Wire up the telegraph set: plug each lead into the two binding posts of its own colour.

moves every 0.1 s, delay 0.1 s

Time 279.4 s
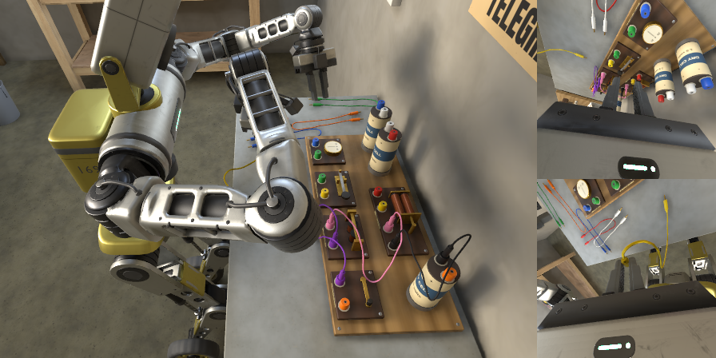C548 R498641406511594533484534407010e508598319 L537652460519587454592500539023e468637512

R543544497489506487500
R555536497488506486500
R564530495488506486500e504503519
R571526494488506486500
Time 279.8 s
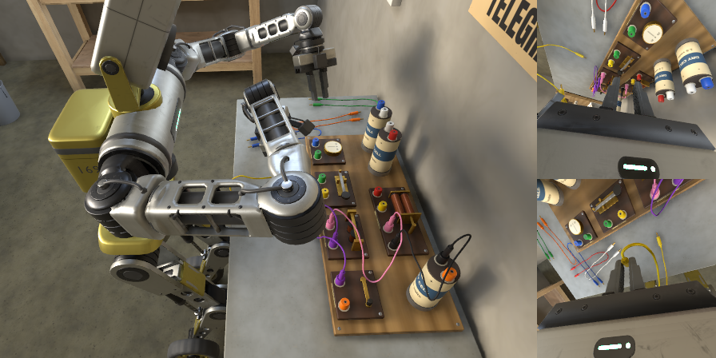C548 R518660405531594515481521404010e511601327 L537652460519587454592500539023e468637512

R574523494488506486500
R574522494487507486500
R573522494488507485500
R571522494489505487500
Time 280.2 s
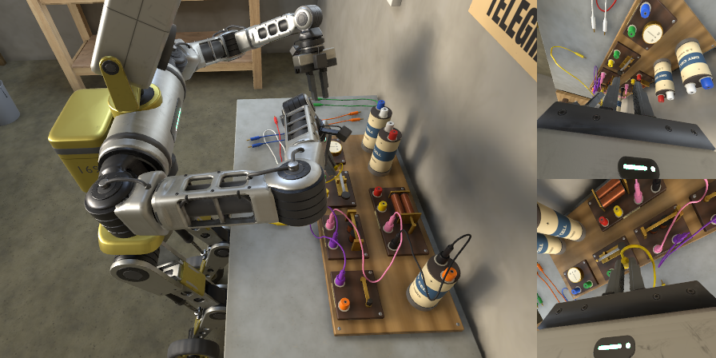C548 R549670403550586493475507404010e512606339 L537652460519587454592500539023e468637512

R567523495491504489500
R556525496495503493500
R543526497498502496500
R527524497
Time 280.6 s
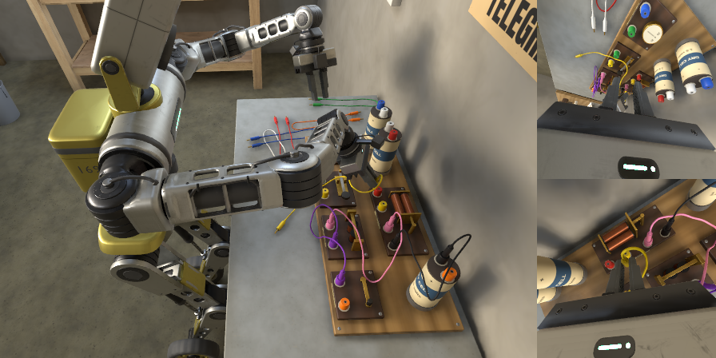C548 R575682401560578481470500405010e512617351 L537652460519587454592500539023e468637512

R513521499
R505512500
hold
hold
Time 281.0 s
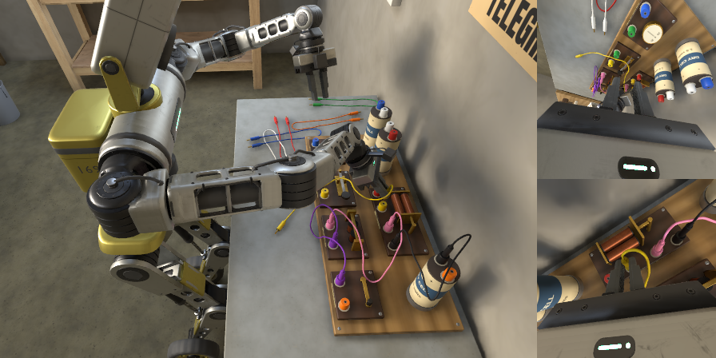C548 R581689400561577481470500405010e511621354 L537652460519587454592500539023e468637512

R500501498
R500502498
R500503498
R500503500
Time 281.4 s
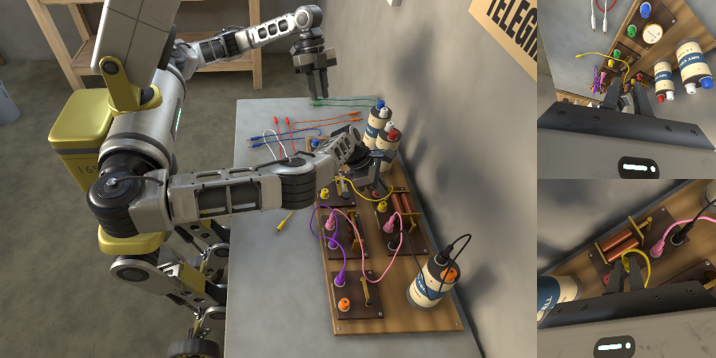C548 R581690400561577481469501405010e511622353 L537652460519587454592500539023e468637512

R500504500
R500504500
R500505500
R500505500
